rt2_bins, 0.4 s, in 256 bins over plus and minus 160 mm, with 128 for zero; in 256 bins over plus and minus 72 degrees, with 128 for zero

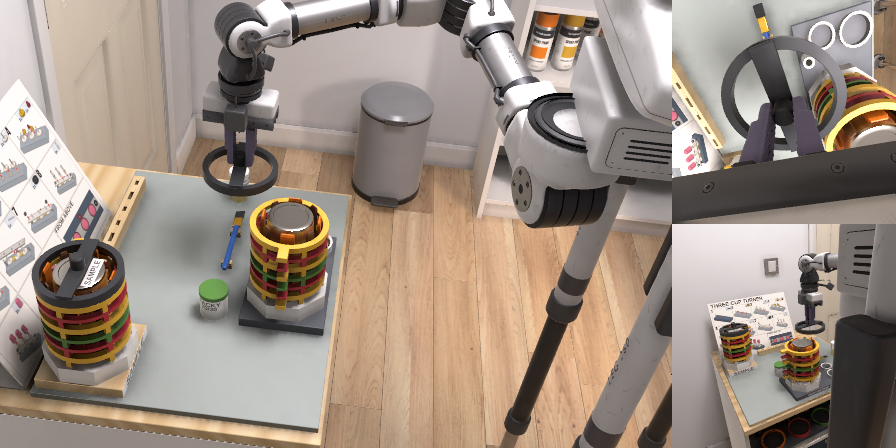R 702 -172 230, 0 -1 -100, -100 5 0, 19. Base. Camera 512 894 1005, 2 -77 -64, -99 -9 8

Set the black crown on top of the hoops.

0 79 178 145 128 128 126 255 128 128 128
